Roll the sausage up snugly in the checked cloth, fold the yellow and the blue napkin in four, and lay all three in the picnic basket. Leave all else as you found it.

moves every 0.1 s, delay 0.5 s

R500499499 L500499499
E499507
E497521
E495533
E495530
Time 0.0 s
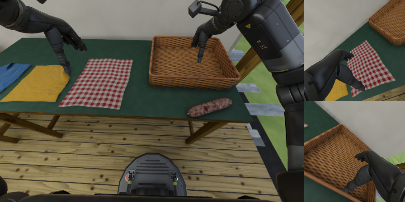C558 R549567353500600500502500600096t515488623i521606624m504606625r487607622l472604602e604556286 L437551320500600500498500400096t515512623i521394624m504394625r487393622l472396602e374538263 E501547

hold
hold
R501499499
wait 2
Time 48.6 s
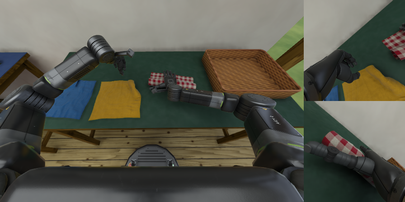C559 R524641364499593536500464593096t622501531i527646594m504653602r482645597l460623585e595587291 L457605362500600500499500400025t515473625i521434625m504434625r487433621l472431609e395576290 E500554

R498481492
R500477480501504500500
R502482465500509500500e504501497
R503491455500512500500e501507495
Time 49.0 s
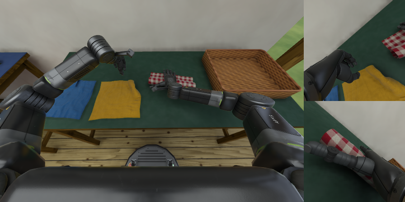C559 R524641366500594535500465594096t622501531i527646594m504653602r482645597l460623585e594587291 L457605362500600500499500400025t515473625i521434625m504434625r487433621l472431609e395576290 E500554

R503500455500513499500e496513494
R502509467500509499500e495514494
R501514481e497511495
R501514492500501500500e499507496
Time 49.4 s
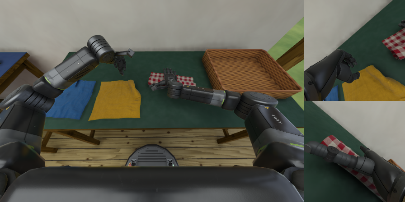C559 R524635360501594535503465594096t622501531i527646594m504653602r482645597l460623585e596586290 L457605361500600500499500400025t515473625i521434625m504434625r487433621l472431609e395576290 E500554

R500511496
hold
hold
hold
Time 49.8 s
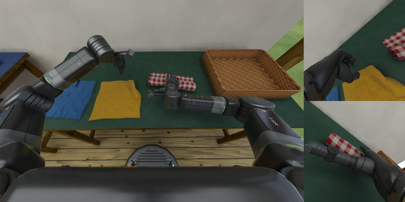C559 R525636345507593535516464592096t622501531i527646594m504653602r482645597l460623584e596591288 L457605361500600500499500400025t515473625i521434625m504434625r487433621l472431609e395576290 E500554

hold
hold
hold
hold
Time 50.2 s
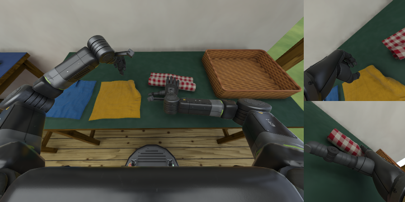C559 R525638345507593537516463591096t622501531i527647592m504653602r482647596l460626581e595592288 L457605362500600500499500400025t515473625i521434625m504434625r487433621l472431609e396576290 E500554

hold
R501506499
R502507502
R503507506
R504507511496500502500
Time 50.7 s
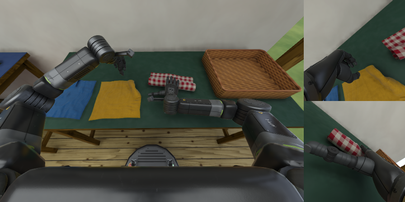C559 R525638345507593537516462591096t622501531i527648592m504653602r482647596l460626581e595592288 L457605362500600500499500400025t515473625i521434625m504434625r487433621l472431609e396576290 E500554

R504507514r501499501l500495506
R505508515i501498503r501501499l500496505
R505509514496500501500i500498503r501500500l500497503
R505508514r500499501l500498503
R504505514497500502500r500499501
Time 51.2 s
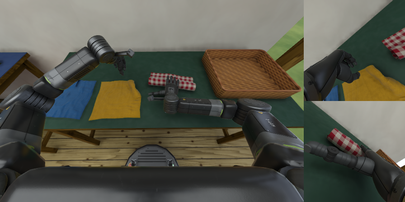C559 R526638348507593537516462591096t622501531i527648591m504653602r482646596l460626582e595591288 L457605362500600500499500400025t515473625i521434625m504434625r487433621l472431609e396576291 E500554

R504504515r500499501l500498503
R504505515i500499501l500496505
R503505515i500499501l500498503
R503505515l500498502
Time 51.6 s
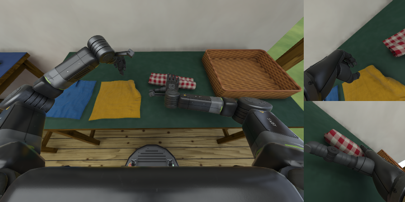C559 R527639354507594535516465592096t622501531i527648592m504653602r483647596l460624584e595590289 L457605361500600500499500400025t515473625i521434625m504434625r487433621l472431609e395576290 E500554

R503505515i500501498l500500499
R503505515l500501498
R503506515l500501499
R503506515
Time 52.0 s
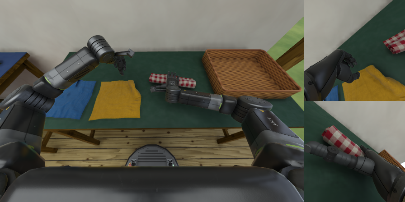C559 R529640361506594533516466593096t622501531i527645595m504653602r483645597l460623586e594590290 L457605361500600500499500400025t515473625i521434625m504434625r487433621l472431609e395576290 E500554

R504507515
R505508515
R505509515
R505509516
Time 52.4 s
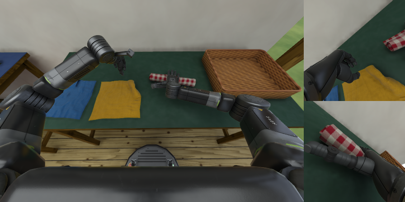C559 R530640367506594533516466593096t622501531i527644596m504653602r483645597l460623584e592589291 L457605362500600500499500400025t515473625i521434625m504434625r487433621l472431609e395576290 E500554

R505510517
R504509515
R503509511
R499499495501500500500
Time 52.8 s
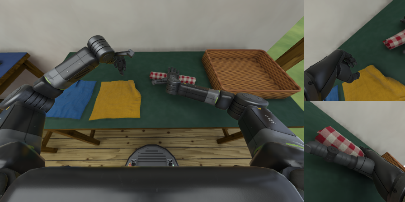C559 R531640373505594534516466593096t622501531i527644597m504653602r483645597l460623585e591588293 L457605362500600501499501400025t515473625i521434625m504434625r487433621l472431609e396576291 E500554

hold
hold
hold
hold
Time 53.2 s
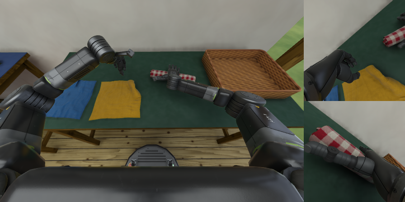C559 R532640380505594533516467593096t622501531i527644597m504653602r483645597l460623585e588588294 L457605362500600500499500400025t515473625i521434625m504434625r487433621l472431609e396576290 E500554

hold
hold
R501486499
R500472498
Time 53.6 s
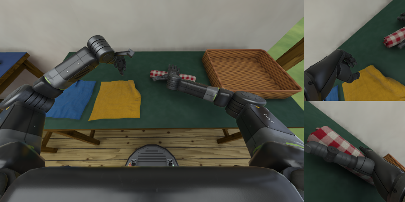C559 R531640378505594533516466593096t622501531i527644597m504653602r483645597l460623585e589588293 L457605361500600500499500400025t515473625i521434625m504434625r487433621l472431609e395576290 E500554

R500456493e510481504
R499452483e513479503
R499460467e517485497
R498475453e518495492
R499483445e517500489
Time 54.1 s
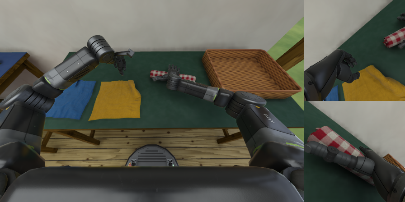C559 R532637377505594533517466593096t622501531i527644597m504653602r483645597l460623585e590586293 L457605361500600500499500400025t515473625i521434625m504434625r487433621l472431609e395576290 E500554

R498485443e514502490
R498486443499500500500e511502491
R498487444e508503493
R499490454e504502495
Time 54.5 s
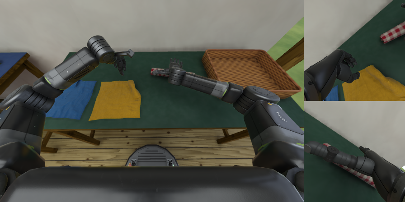C559 R531621369505594534516466593096t622501531i527644597m504653602r483645597l460623585e597581293 L457605361500600500499500400025t515473625i521434625m504434625r487433621l472431609e395576290 E500554

R498493467
R499496482
hold
hold
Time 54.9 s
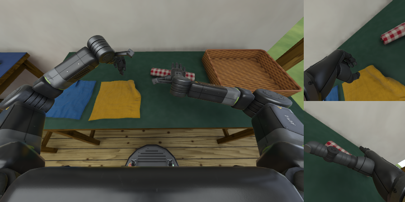C559 R530615346505594534516466593096t622501531i527644597m504653602r483645597l460623585e602581289 L457605361500600500499500400025t515473625i521434625m504434625r487433621l472431609e395576290 E500554

hold
hold
Rt500499503i500502498m500500501
Rt492490528i499494507m500495506r500498502
